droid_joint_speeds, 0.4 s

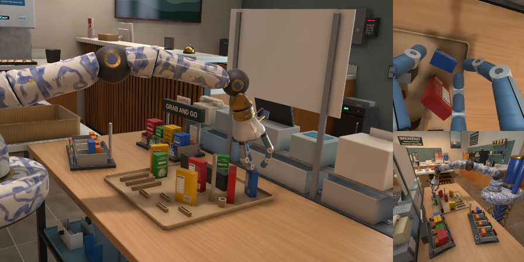R joints 14 66 -24 39 26 57 78, 743 -261 110, 34 -11 -94, -32 -95 0, 44, tips 0 -58 146, 13 8 146, -14 8 147. Torso joints 536. Base. Camera -60 -1055 491, 57 78 -25, 81 -58 5

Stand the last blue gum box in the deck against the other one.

[-0.02, -0.01, 0.02, 0.17, 0.02, -0.16, -0.06, 0.70, 0.000, 0.000, 0.000, 0.000, 0.000, 0.000, 0.000, 0.000, 0.000, 0.000, 0.000, 0.000, 0.000]
